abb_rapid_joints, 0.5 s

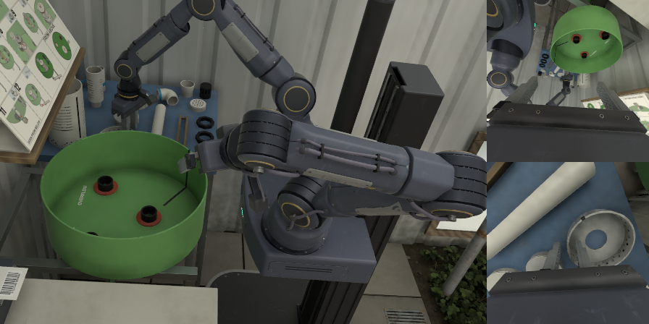R joints 0 49 -20 86 -7 42 21, 524 -308 810, 0 0 -100, 49 87 0, 26. L joints -36 -33 -35 106 1 85 -68, 274 271 1182, 26 -63 -73, 93 38 0, 110. Torso joints 505. Base. Camera 307 965 1749, -9 -77 -63, -99 1 13
T_ROB_R: MoveAbsJ [0.1,49.0,-20.0,86.2,-7.1,42.2,21.2], vmax, fine, tool0;
T_ROB_R: g_MoveTo 26.4;
T_ROB_L: MoveAbsJ [-35.7,-33.2,-34.8,106.4,1.1,85.1,-67.8], vmax, fine, tool0;
T_ROB_L: g_MoveTo 110.0;
Set_torso [505.5];
Set_base [0.0,0.0,0.0];

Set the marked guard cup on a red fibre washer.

T_ROB_R: MoveAbsJ [0.7,50.4,-19.8,85.8,-7.0,40.9,21.2], vmax, fine, tool0;
T_ROB_R: g_MoveTo 0.4;
T_ROB_L: MoveAbsJ [-35.7,-33.3,-34.8,106.4,1.1,85.1,-67.8], vmax, fine, tool0;
Set_base [-0.2,-0.1,0.0];
